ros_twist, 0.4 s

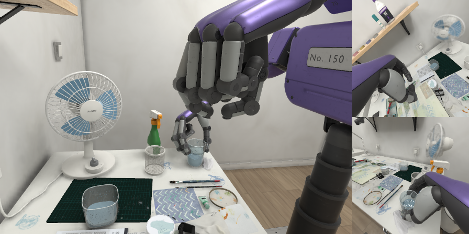R 542 -200 828, -9 56 -83, 98 18 2, 68, tips 27 35 218, 41 129 219, 11 129 219, -18 75 98, -39 73 89. L 663 240 1131, 0 0 -100, -100 0 0, 1, tips 30 -62 196, 34 -103 198, 8 -76 130, -17 -70 116, -38 -68 104. Camera 816 567 1247, -21 -92 -33, -98 19 7

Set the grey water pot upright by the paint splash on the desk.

right_twist: {linear: {x: 0.000, y: 0.000, z: -0.004}, angular: {x: 0.00, y: 0.00, z: 0.00}}
right_gripper: {position: 0.053}
right_thumb: {thumb_x: 0.000, thumb_y: 0.000, thumb_z: 0.000}
right_index: {index_x: 0.000, index_y: 0.000, index_z: 0.000}
right_middle: {middle_x: 0.000, middle_y: 0.000, middle_z: 0.000}
right_ring: {ring_x: 0.000, ring_y: 0.000, ring_z: 0.000}
right_little: {little_x: 0.000, little_y: 0.000, little_z: 0.000}
left_twist: {linear: {x: 0.000, y: 0.000, z: 0.000}, angular: {x: 0.00, y: 0.00, z: 0.00}}
left_gripper: {position: 0.001}
left_thumb: {thumb_x: 0.000, thumb_y: 0.000, thumb_z: 0.000}
left_index: {index_x: 0.000, index_y: 0.000, index_z: 0.000}
left_middle: {middle_x: 0.000, middle_y: 0.000, middle_z: 0.000}
left_ring: {ring_x: 0.000, ring_y: 0.000, ring_z: 0.000}
left_little: {little_x: 0.000, little_y: 0.000, little_z: 0.000}
